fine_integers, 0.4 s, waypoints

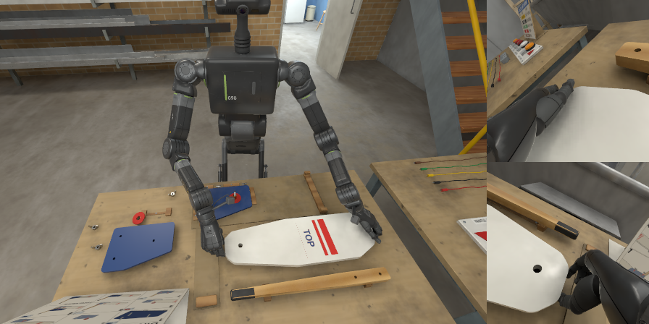R 556 -60 36, -4 25 -97, 99 13 0, 17, tips 13 24 124, 14 70 125, 6 43 74, -10 40 66, -22 39 60. L 471 503 2, 13 -3 -99, -21 -98 0, 0, tips 65 -95 80, 23 -82 106, 4 -84 111, -13 -78 106, -32 -71 91. Base. Camera 926 22 863, -71 -1 -70, -2 100 0
55627,-6016,3647,-19337,-22139,-2411,1737,1255,2421,12432,1435,6969,12527,595,4348,7449,-1013,4013,6613,-2151,3910,5972,47149,50333,230,31028,-3333,2112,0,6460,-9540,7967,2328,-8199,10564,449,-8438,11087,-1305,-7835,10582,-3226,-7067,9146,0,0,0

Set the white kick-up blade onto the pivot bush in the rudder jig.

55383,-4900,3601,-19263,-22138,-2468,1760,1704,2430,12430,1434,7067,12542,597,4393,7443,-1019,4025,6666,-2112,3911,6025,47471,49260,487,31040,-3384,2211,0,6478,-9598,7926,2228,-7789,10357,449,-8458,11147,-1312,-7852,10581,-3134,-6719,9041,8,-1,2
